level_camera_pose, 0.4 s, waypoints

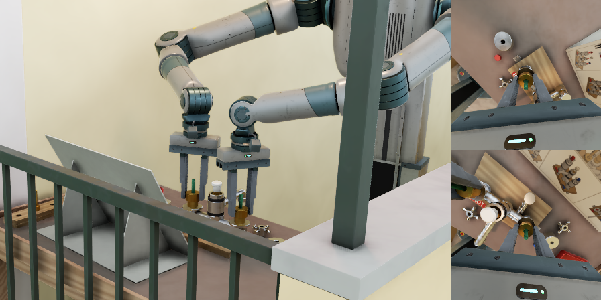R -62 608 1747, 0 100 0, -98 0 20, 38. L 65 608 1639, 0 100 0, -91 0 -42, 38. Base. Camera 701, 1 26 96, 100 -4 0
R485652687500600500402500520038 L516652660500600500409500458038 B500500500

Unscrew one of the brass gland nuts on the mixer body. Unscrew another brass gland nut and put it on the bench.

R485651687500600500418500557053 L516652660500600500468500405026
